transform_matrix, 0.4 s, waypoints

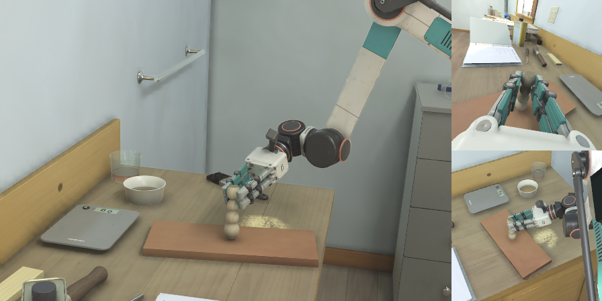R 602 -315 128, 73 61 -32, 64 -77 -2, 28. Camera 997 1026 685, -25 -92 -31, -97 25 4
matrix: 0.256 0.636 0.729 0.602 0.188 -0.772 0.607 -0.315 0.948 -0.018 -0.317 0.128; gripper: 0.028

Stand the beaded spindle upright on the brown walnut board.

matrix: 0.256 0.636 0.728 0.601 0.189 -0.771 0.608 -0.315 0.948 -0.019 -0.318 0.119; gripper: 0.000
